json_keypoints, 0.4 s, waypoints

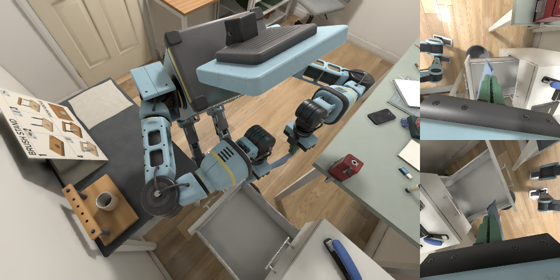R 423 -53 880, 19 -2 -98, -98 -3 -19, 2. L 417 160 879, 18 0 -98, 98 3 18, 3. Base. Camera 548 -319 1567, -42 26 -87, 48 88 3
{"right": {"points": [400.1, -50.7, 998.2, 433.8, -52.5, 882.5, 411.9, -53.1, 878.2]}, "left": {"points": [395.3, 159.4, 996.7, 427.8, 160.2, 880.6, 405.7, 159.6, 876.6]}, "base": [0.0, 0.0, 0.000]}

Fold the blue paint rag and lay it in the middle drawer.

{"right": {"points": [427.7, -99.8, 926.0, 456.9, -108.2, 809.4, 435.4, -110.8, 806.3]}, "left": {"points": [405.1, 100.4, 924.6, 432.5, 103.1, 807.2, 408.3, 100.5, 804.0]}, "base": [0.1, -0.1, 0.000]}
